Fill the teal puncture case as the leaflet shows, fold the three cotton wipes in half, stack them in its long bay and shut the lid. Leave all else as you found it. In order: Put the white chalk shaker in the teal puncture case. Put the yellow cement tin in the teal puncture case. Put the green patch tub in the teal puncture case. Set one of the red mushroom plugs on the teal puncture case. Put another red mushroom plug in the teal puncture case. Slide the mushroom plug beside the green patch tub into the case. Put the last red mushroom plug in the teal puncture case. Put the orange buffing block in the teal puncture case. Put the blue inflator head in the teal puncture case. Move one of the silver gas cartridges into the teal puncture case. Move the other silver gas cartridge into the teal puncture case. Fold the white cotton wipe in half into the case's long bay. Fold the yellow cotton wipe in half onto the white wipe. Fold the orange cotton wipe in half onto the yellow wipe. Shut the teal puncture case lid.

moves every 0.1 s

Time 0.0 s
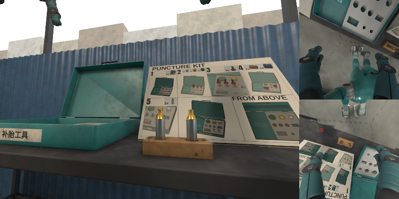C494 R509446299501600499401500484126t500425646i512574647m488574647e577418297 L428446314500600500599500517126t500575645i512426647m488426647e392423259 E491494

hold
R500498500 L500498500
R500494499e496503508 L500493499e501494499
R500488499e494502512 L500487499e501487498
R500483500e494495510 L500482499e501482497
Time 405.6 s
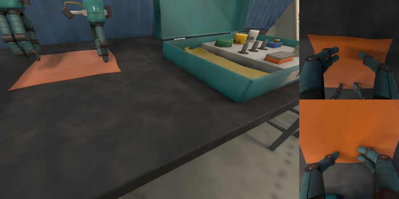C538 R463534357500600501461499592040t500470645i512525646m488527646e528476320 L420525337499600500460500592049t500534646i512467647m488467647e415446266 E474537

R501505499t500533488i500474491m500473491
R501504499t500526489i500478492m500473491
R501503499t500517493i500484495m500480494
R500502500t500510497i500488497m500487496
R500503500t500511497m500487496
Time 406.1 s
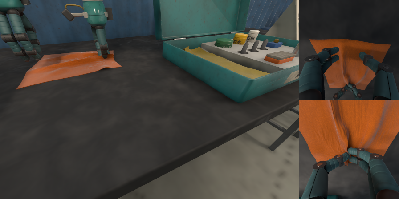C538 R463535357501600500461500592000t500494638i512505641m488506642e528476320 L420525337499600500460499592049t500534646i512467647m488467647e415446266 E474537

R500504500t500513495i500488496m500486495
Rt500514494i500487495m500485494
R500505500t500515493i500486494m500484493
Ri500486494
Ri500485493
R500505500t500516492m500483492 L500501501
R500503500 L500502502
R500500500 L500503503
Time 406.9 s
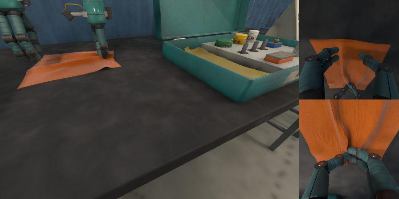C538 R463535357501600500461500592000t500494640i512504643m488505643e528476320 L421526338499600500460500592049t500534646i512467647m488467647e416446266 E474537

R500497501t500517491i500485492 L500504504
R500495501i500484492m500482491 L500504504
R500492501500500501500 L500505504
R500493500 L501504504501500500500
R500495500t500518490i500484492m500481491 L501503503
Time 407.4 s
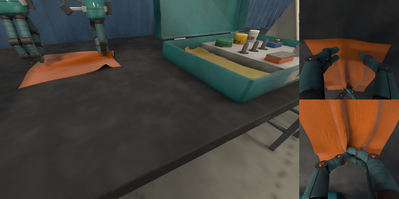C538 R463532357500600500461500592000t500494640i512504643m488505644e528475320 L421528340500600501460499592049t500534646i512467647m488467647e418449267 E474537

R499497500 L500502501
Ri500483491m500481490
R500500500t500519489
Rm500481490
Ri500483491
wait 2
Rm500480489
hold
Rt500520488 L499503500
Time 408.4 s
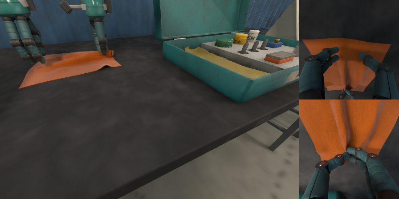C538 R463531357500600500461500592000t500493641i512503644m488504645e528474320 L421528340499600501460499592049t500534646i512467647m488467647e418450267 E474537

L499507499
L499510498499501499500
L499510498
L500507499
hold
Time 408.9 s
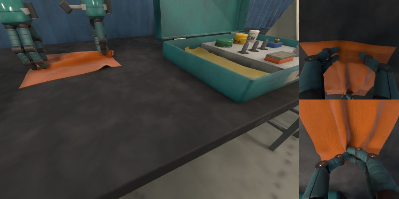C538 R463531357500600500461500592000t500493641i512503644m488504645e528475320 L420532339500600500461500592049t500534646i512467647m488467647e417452268 E474537

hold
hold
L500502500
L500503500
L500504500
L500504500
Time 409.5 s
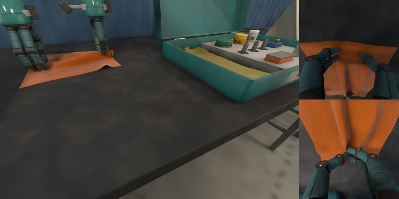C538 R463531357500600500461500592000t500493641i512503644m488504645e528475320 L420533339500600500461500592050t500534646i512467647m488467647e418453268 E474537

L500506500
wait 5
Li500500501
hold
L500504500
hold
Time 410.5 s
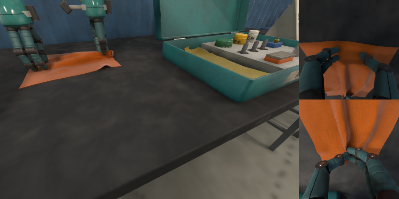C538 R463531357500600500461500592000t500493641i512503644m488504645e528475320 L420533339500600500461501592049t500534646i512467646m488468646e418453268 E474537

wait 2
L499505500500500500500
Li500499502m500499501
hold
L500505500m500498501
Lm500498500
Li500498501
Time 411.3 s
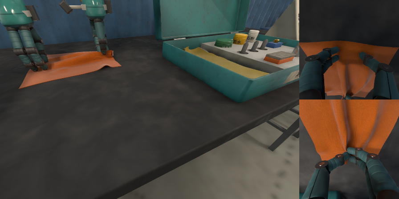C538 R463531357500600500461500592000t500493641i512503644m488504645e528475320 L420533339500600499461501592049t500534646i512468647m488467647e418454268 E474537

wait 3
L500505500
L500505500500500499500i500498500
hold
Li500497500m500501500
L500504500
Lt500501500
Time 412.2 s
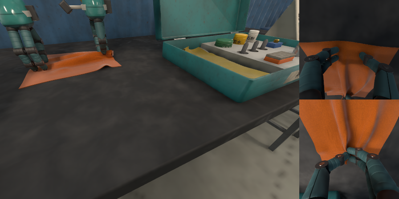C538 R463531357500600500461500592000t500493641i512503644m488504645e528475320 L420533339501600499461502592050t500534645i512467646m488466647e419454268 E474537

L500505500
hold
hold
Li500497501
hold
Lm500502500
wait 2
L500505500499500500500
hold
L500504500t500502500i500497501
hold
L500505500
hold
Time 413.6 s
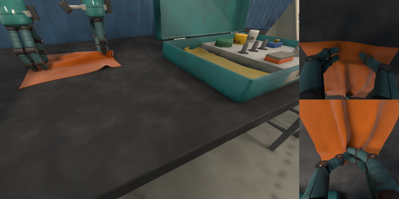C538 R463531357500600500461500592000t500493641i512503644m488504645e528475320 L420533339501600498461502592049t500534645i512467646m488467647e419455269 E474537

Lt500502501
hold
Lm500502499
Lt500503501
hold
Lm500499501
L500505499500500500500
hold
L500504500i500497502m500499500
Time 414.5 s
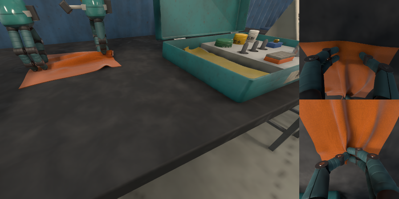C538 R463531357500600500461500592000t500493641i512503644m488504645e528475320 L420533339501600498461502592049t500534646i512467647m488468647e419454269 E474537

hold
L500505500
Lt500503500i500497501
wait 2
Lt500496500i500505500m500505500
Lt500495500i500506500
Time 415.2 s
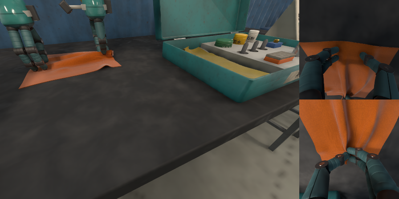C538 R463531357500600500461500592000t500493641i512503644m488504645e528475320 L420533339501600498461502592050t500535646i512467647m488467647e419455269 E474537

Lm500505500
Lt500494500i500501500m500505500
L500505500t500494500m500505500
Lm500505500
Lt500494500m500505500
